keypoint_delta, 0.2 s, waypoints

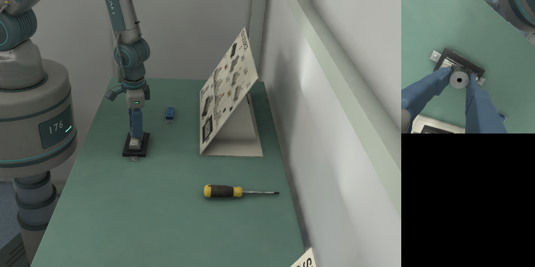R -181 716 1177, -3 99 10, -24 -10 96, 35. Camera 1601, 1 53 85, 100 -3 0

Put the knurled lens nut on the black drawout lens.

R502500499487499510539501491
